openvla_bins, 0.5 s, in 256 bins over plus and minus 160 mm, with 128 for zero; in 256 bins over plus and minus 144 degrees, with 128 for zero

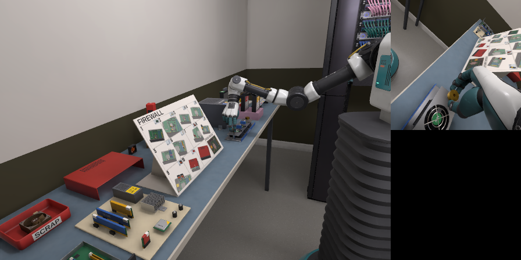R 202 -7 1201, 6 94 34, -36 34 -87, 19, tips 14 29 124, 24 63 125, 6 63 125, -10 43 56, -22 41 51. Base. Camera 479, -6 -94 -34

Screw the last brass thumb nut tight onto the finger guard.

128 133 130 128 128 128 10 128 128 128 128 128 128 128 127 128 128 128 128 128 128 128 128 128 128
